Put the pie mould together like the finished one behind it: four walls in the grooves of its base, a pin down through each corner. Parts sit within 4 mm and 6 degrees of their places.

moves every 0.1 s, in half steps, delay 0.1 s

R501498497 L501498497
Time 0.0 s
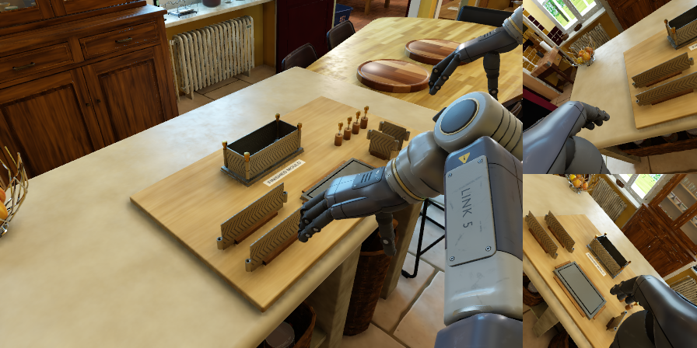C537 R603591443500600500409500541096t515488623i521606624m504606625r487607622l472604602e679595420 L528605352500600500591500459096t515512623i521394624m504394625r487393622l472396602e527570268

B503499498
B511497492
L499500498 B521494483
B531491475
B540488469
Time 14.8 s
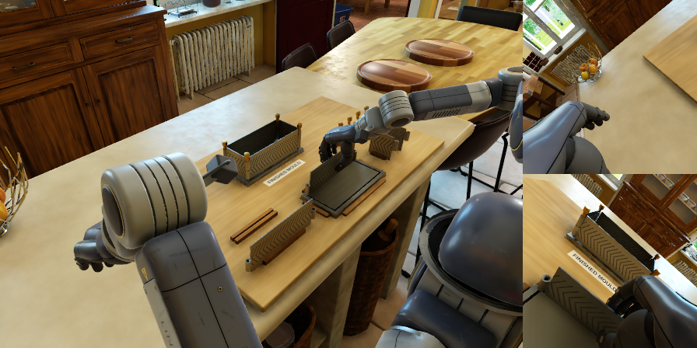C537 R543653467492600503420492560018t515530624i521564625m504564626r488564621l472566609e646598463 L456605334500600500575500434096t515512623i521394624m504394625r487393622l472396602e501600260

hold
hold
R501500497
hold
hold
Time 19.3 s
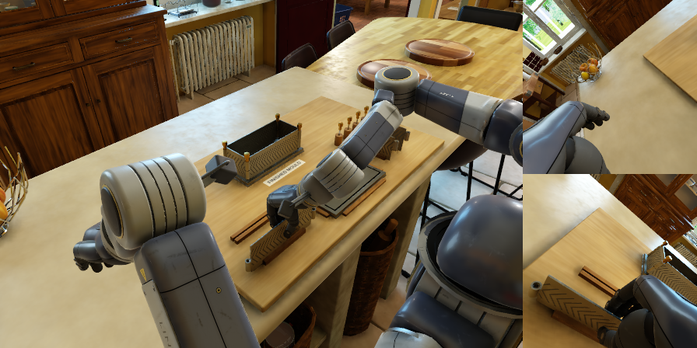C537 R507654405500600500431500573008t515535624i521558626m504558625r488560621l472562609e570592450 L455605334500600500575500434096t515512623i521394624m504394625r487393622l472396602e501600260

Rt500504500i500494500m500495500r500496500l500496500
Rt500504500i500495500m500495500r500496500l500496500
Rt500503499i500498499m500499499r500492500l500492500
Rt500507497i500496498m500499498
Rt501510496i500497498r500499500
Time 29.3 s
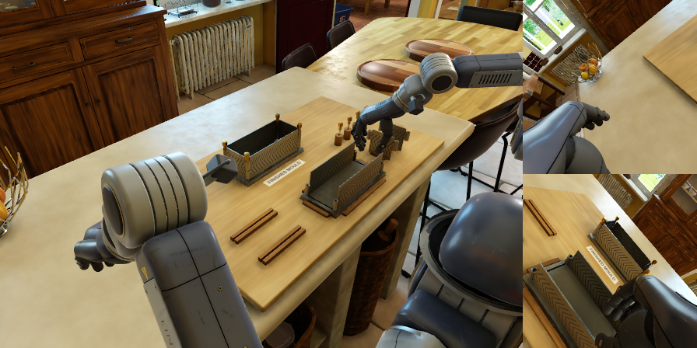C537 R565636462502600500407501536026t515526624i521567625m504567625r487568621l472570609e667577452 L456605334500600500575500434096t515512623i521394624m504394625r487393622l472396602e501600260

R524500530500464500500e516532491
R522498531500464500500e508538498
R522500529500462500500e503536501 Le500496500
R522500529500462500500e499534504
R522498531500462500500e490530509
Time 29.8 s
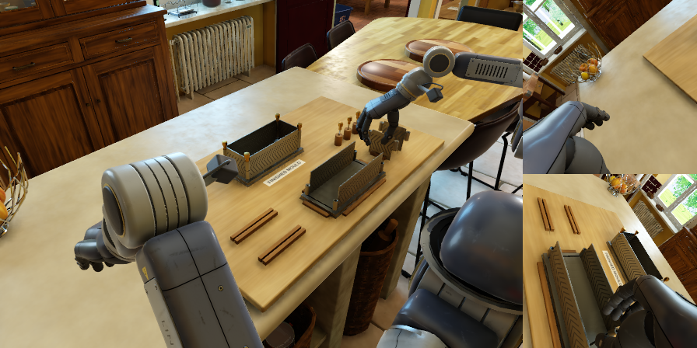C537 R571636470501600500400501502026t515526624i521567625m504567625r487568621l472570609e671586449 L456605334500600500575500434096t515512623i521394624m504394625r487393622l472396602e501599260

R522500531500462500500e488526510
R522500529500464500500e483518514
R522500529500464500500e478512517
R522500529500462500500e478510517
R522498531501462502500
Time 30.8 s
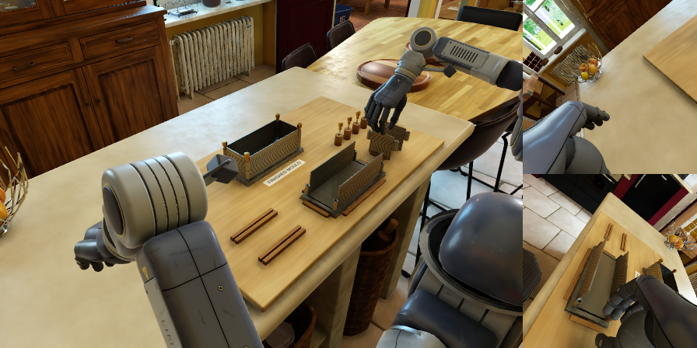C537 R582636487500600500422499438026t515526624i521567625m504567625r487568621l472570609e660595457 L456605334500600500575500434096t515512623i521394624m504394625r487393622l472396602e501599259

R525524534502488499500
R524528530
R514518517
R506506505499500498500
hold
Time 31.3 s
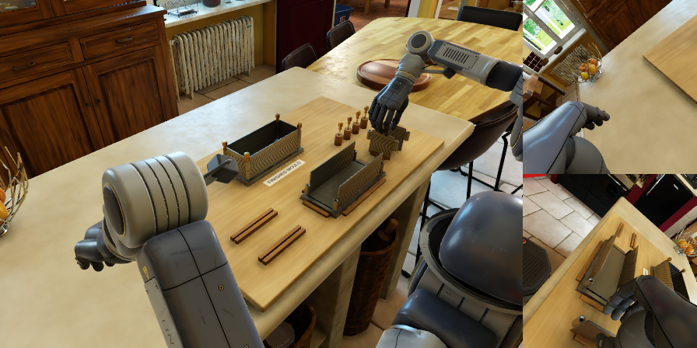C537 R587641494500600500427500432026t515526624i521567625m504567625r487568621l472570609e656596460 L456605334500600500575500434096t515512623i521394624m504394625r487393622l472396602e501599259

R501498497
hold
hold
R501518497t500503500i500499500r500496500l500496500
R499536498t501508498i500497499m500498499
R499546498501500502500t500503500i500499500m500499500r500497500
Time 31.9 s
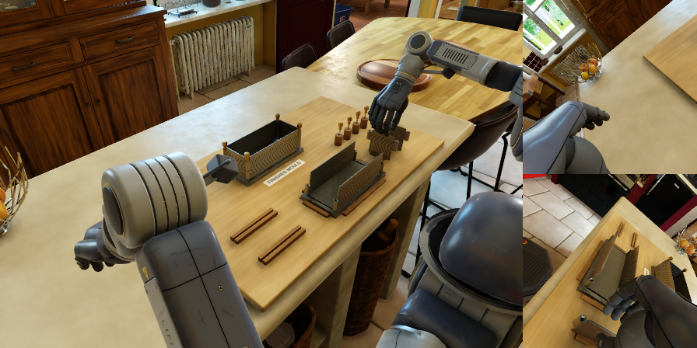C537 R587643494500600500427500432025t515527624i521567625m504567625r487567621l472569609e655596460 L456605334500600500575500434096t515512623i521394624m504394625r487393622l472396602e501599259

R499548498t500505499i500497500m500499500e501520496
R501540497t500506499i500496500m500498500
R501528497t500498500i500499500m500498500
R501516497t501500500i500499500m500499500
Rt500495501i500501500m500499500
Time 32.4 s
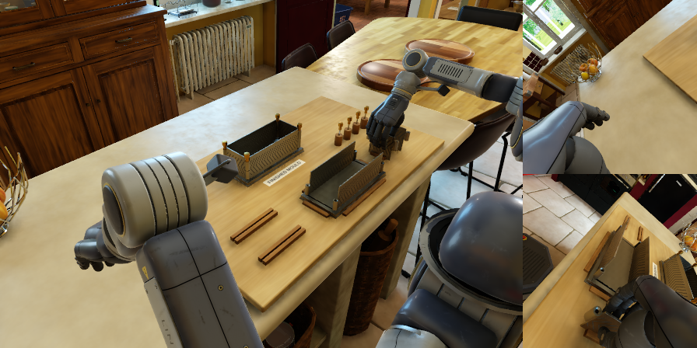C537 R587654494500600500427500432014t515535623i521562625m504565625r487564621l472566609e655602459 L456605334500600500575500434096t515512623i521394624m504394625r487393622l472396602e501599259

hold
R501498497500502500500t499501501i500497500m500497500r500496500l500496500
Rt500503500i500496500m500496500r500495500
R502498499t500504500i500496500m500496500r500495500l500496500
Rt500505500i500496500m500496500r500495500l500496500
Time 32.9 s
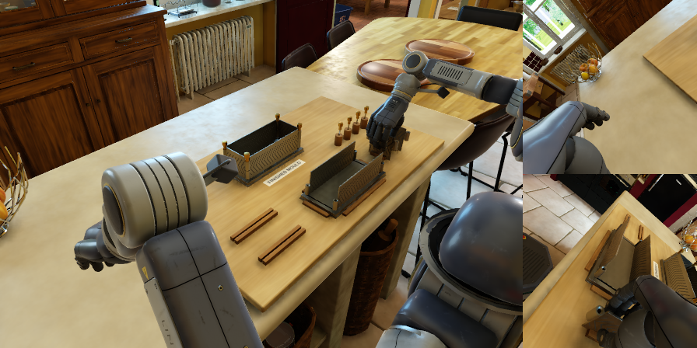C537 R587655494500600500426500432013t515533624i521560625m504561625r487560622l472563609e655602459 L456605334500600500575500434096t515512623i521394624m504394625r487393622l472396602e501599259

Ri500496500m500496500r500495500l500496500
Rt500504500i500496500m500496500r500495500l500496500
Rt500504500i500495500m500496500r500495500l500496500
Rt500505500i500495500m500496500r500496500l500496500
Rt500499500i500495500m500495500r500500499l500496500
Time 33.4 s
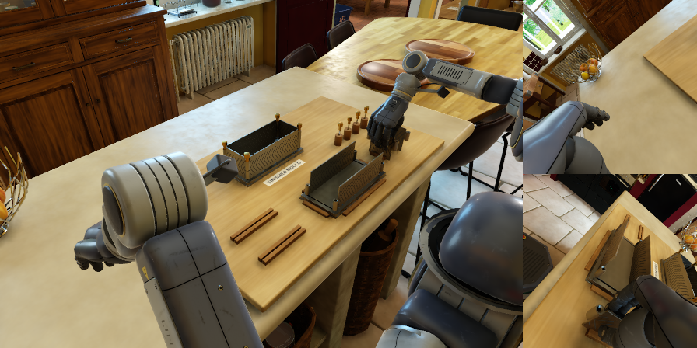C537 R587655494500600500426500432002t515538625i521554626m504555625r487554622l472557609e655602459 L456605334500600500575500434096t515512623i521394624m504394625r487393622l472396602e501599259

Rt500503499i500499500m501500500r500498499l500495500
Rt501508497i500498498m500500499
Rt501513496i500497498r501499500
Rm500499499r501498499l501499500
hold
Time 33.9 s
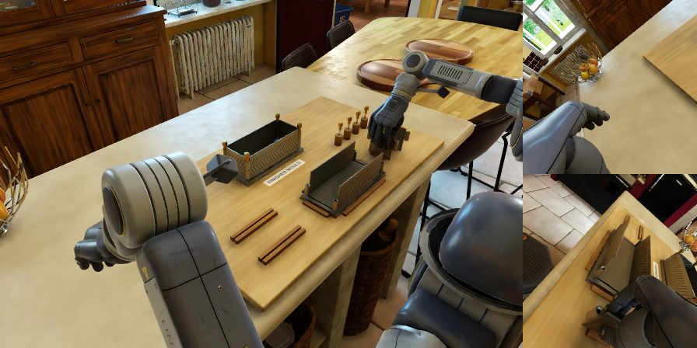C537 R587655494500600500427500432000t515538625i521552625m504554625r487554622l472553609e655602459 L456605334500600500575500434096t515512623i521394624m504394625r487393622l472396602e501599259

Rt501510497r500498499
hold
hold
R501476497
R501456496500500500500
R495460485495492506500
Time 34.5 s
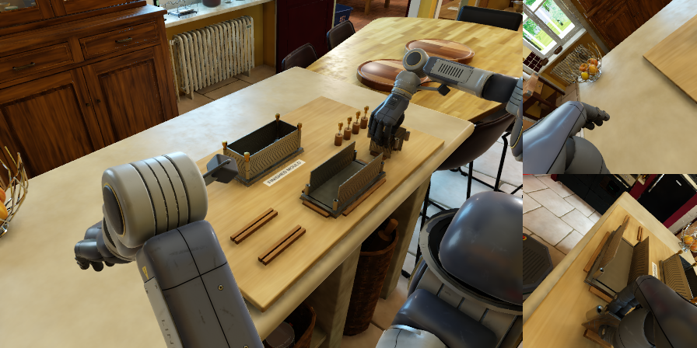C537 R587652494500600500427500432000t515538625i521552625m504554625r487554622l472553610e655602459 L456605335500600500575500434096t515512623i521394624m504394625r487393622l472396602e501599259

R492476475488486510500i500495498e491498505
R492494475488484510500e487506506
R494504481492486507500e489510504
R496504489495492504500e492506502
hold
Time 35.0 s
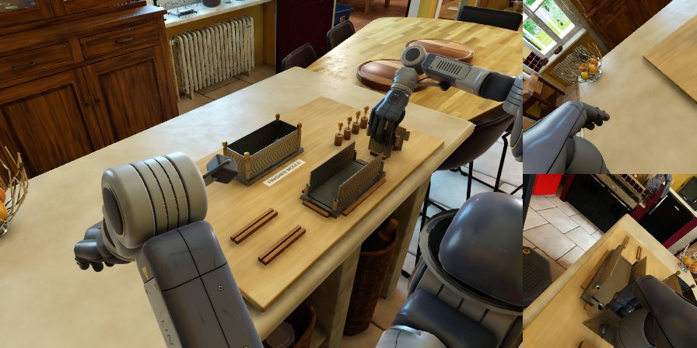C537 R585649489493599492435490424000t516539624i522553625m504554625r487553621l473552609e654602460 L456605334500600500575500434096t515512623i521394624m504394625r487393622l472396602e501599259

R501498497
hold
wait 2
R489500487503502501500
R476502472504504501500
R470502463
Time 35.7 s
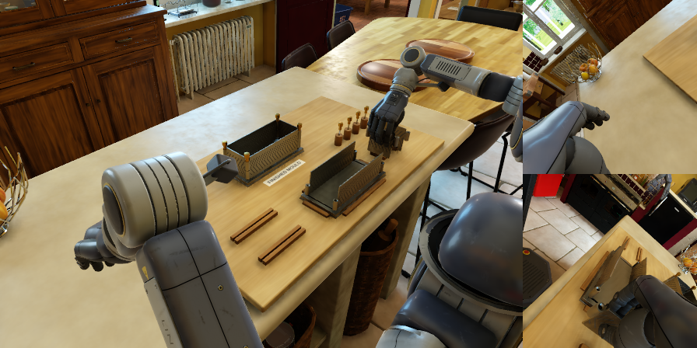C537 R584649488493599492435489424000t516539624i522553625m504554624r487553621l473552609e654602460 L456605334500600500575500434096t515512623i521394624m504394625r487393622l472396602e501599259

R468502464e496504501
R471504467e494504502
R476504472e494504502
R483504480
R489504487497502499500
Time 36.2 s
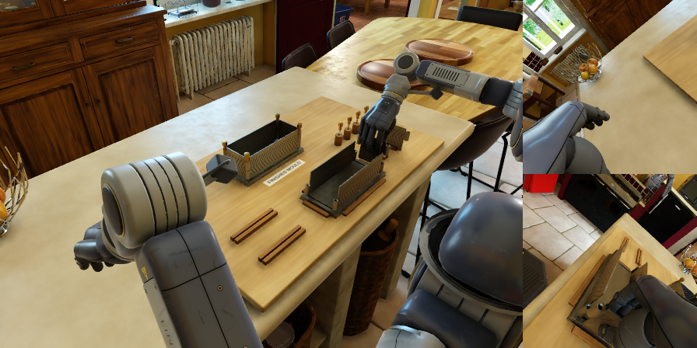C537 R575650479493600493434491425000t516539624i522553625m504554624r487553621l473552609e654604459 L455605334500600500575500434096t515512623i521394624m504394625r487393622l472396602e501599259

R491502490497504497500
R492500494496504495500
R497500497497502497500
R500502500
R503502501
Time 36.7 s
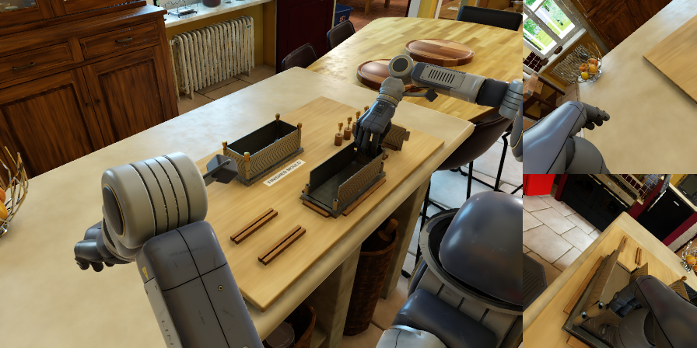C537 R573651477496599491432491427000t516539624i522553625m504554624r487553621l473552609e652604460 L456605334500600500575500434096t515512623i521394624m504394625r487393622l472396602e501599259

R504500501
R504498501
R505498503
R505498503
R504500501
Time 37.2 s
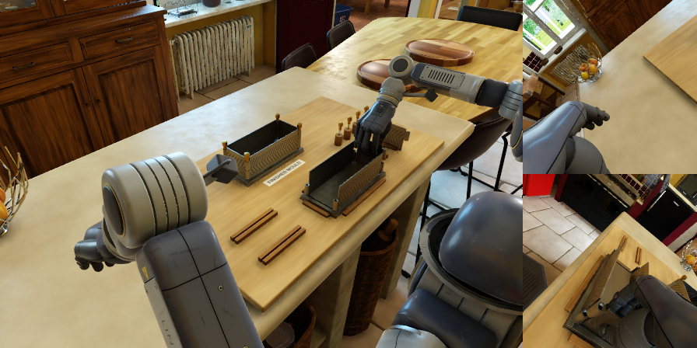C537 R573651478496599491432490427000t516539624i522553625m504554624r487553621l473552609e652605460 L456605334500600500575500434096t515512623i521394624m504394625r487393622l472396602e501599259

R504500501
R504500501501498497500
R501502497506498498500
R500504494508498498500
R499506492508498499500
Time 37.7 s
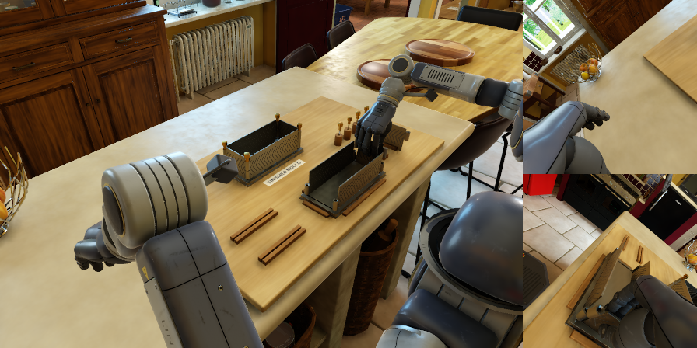C537 R574652478497600492433492426000t516539624i522553625m504554624r487553621l473552609e652604460 L456605334500600500575500434096t515512623i521394624m504394625r487393622l472396602e501599259

R499508492511496501500
R499508492508498499500
R498506492508500499500
hold
hold
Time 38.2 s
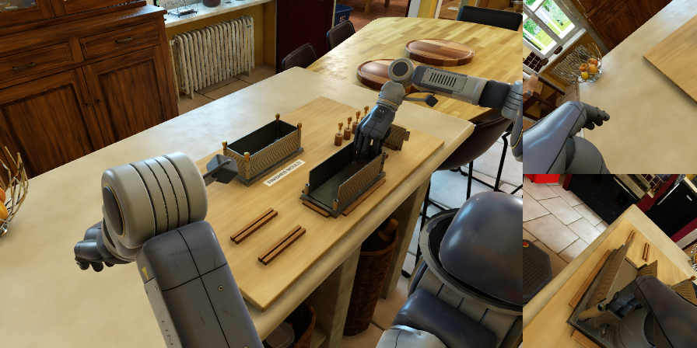C537 R573654477498600500434499425000t516539624i522553625m504554624r487553621l473552609e654605459 L456605334500600500575500434096t515512623i521394624m504394625r487393622l472396602e501599259

hold
Rt500504499i499497499
Rt499500500i500499500m500499500r500499500
Rt500499500i500502500m500502500r500502500l500502500
Rt500497500i500503500m500503500r500503500l500503500
Rt500497500i500504500m500505500r500505500l500505500
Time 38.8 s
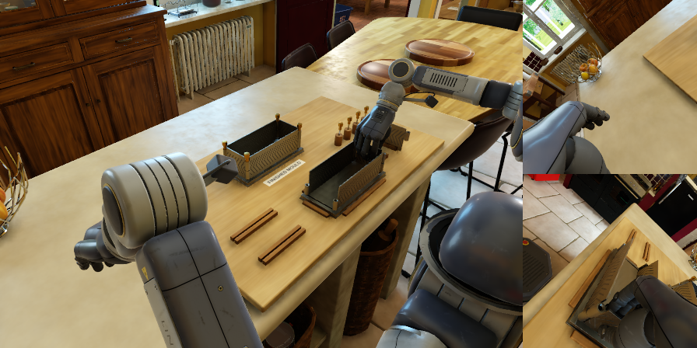C537 R573654476498600501434499425001t515538625i521554626m504554625r487553621l473552609e654605459 L456605334500600500575500434096t515512623i521394624m504394625r487393622l472396602e501599259

Rt500492500i500509500m500508501r500509500l500511500
Rr500509500l500508500
Rl500507500
Rm500502500l499504500
Rl499503500
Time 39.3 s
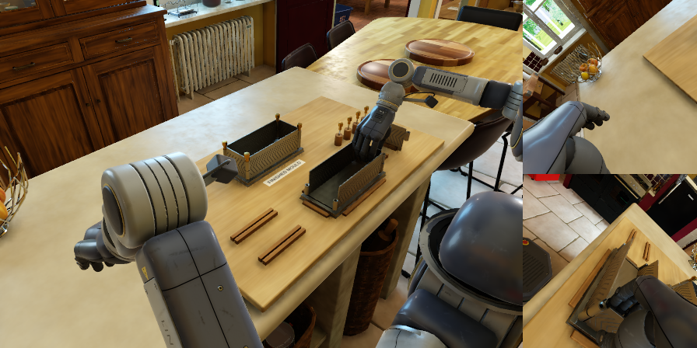C537 R573654477498600501434499425018t515530625i521564625m504563625r487564621l473563609e654605459 L456605334500600500575500434096t515512623i521394624m504394625r487393622l472396602e501599259

hold
hold
R501476497t500497500i500503500m500504500r500503500l500504500e501482504
R502448499e502470506
R505422503e499456509
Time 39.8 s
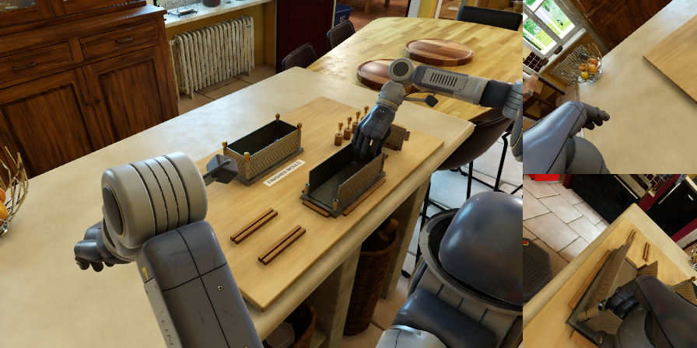C537 R573652476498600501434499425021t515529625i521565625m504565625r487565621l472567609e654603459 L456605334500600500575500434096t515512623i521394624m504394625r487393622l472396602e501599259

R514412510
R535436537499504498500
R558470564499508498500e508482498
R568492577497510499500e506484498
R571500580497510499500e497488503
